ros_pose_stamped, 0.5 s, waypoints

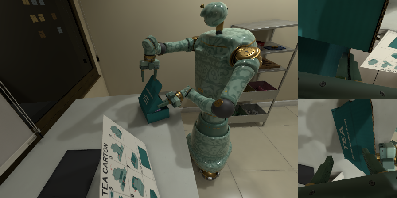R 539 6 256, 17 0 -99, -99 -2 -17, 66. L 519 104 110, 99 4 -16, -4 100 -2, 2. Base. Camera 723 792 631, -17 -82 -54, -95 28 -13
right_pose: {position: {x: 0.5390, y: 0.0060, z: 0.2560}, orientation: {x: -0.712, y: 0.697, z: -0.058, w: 0.060}}
right_gripper: {position: 0.0657}
left_pose: {position: {x: 0.5188, y: 0.1044, z: 0.1100}, orientation: {x: -0.022, y: 0.760, z: 0.004, w: 0.649}}
left_gripper: {position: 0.0023}
base: {forward: 0.0000, left: 0.0000, turn_left: 0.000}

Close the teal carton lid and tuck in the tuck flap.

right_pose: {position: {x: 0.5243, y: -0.0006, z: 0.2432}, orientation: {x: -0.711, y: 0.698, z: -0.057, w: 0.062}}
left_pose: {position: {x: 0.5202, y: 0.1050, z: 0.1079}, orientation: {x: -0.022, y: 0.763, z: 0.009, w: 0.645}}
left_gripper: {position: 0.0026}
